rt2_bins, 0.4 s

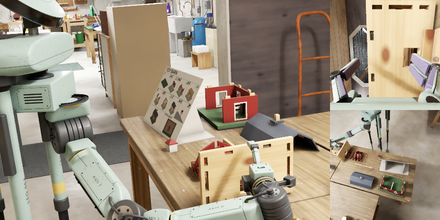R 758 -56 135, -13 99 0, 0 0 -100, 118. Base. Camera 666 -1189 614, -12 96 -26, 99 10 -7

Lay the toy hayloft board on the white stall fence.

0 122 155 128 128 128 128 4 128 128 128
